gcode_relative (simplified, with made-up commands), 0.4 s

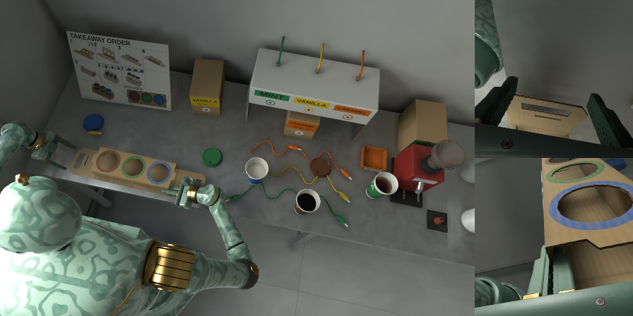R 328 -73 79, 3 94 -34, 100 -3 0, 2. L 387 359 60, -2 -49 -87, 100 -3 0, 84. Base. Camera 45 -398 1277, 37 6 -93, 20 -98 1

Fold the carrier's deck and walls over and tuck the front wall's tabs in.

T1 G91 G1 X0.1 Y-0.2 Z1.1 A0.0 B0.0 C0.0 S0.0
